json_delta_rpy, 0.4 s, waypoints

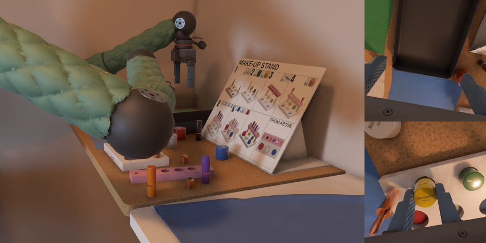R 624 -72 56, 0 0 -100, 0 -100 0, 31. L 860 175 174, 0 0 -100, 0 -100 0, 110. Base. Camera 282 -1177 354, 38 90 -22, 92 -39 0

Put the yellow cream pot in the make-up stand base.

{"right": {"position": {"x": -0.2, "y": 0.4, "z": -3.4}, "rotation": {"roll": 0.1, "pitch": 0.0, "yaw": 0.0}, "grip": 0.24}, "left": {"position": {"x": -0.3, "y": 0.2, "z": 0.3}, "rotation": {"roll": 0.0, "pitch": -0.1, "yaw": 0.0}}}
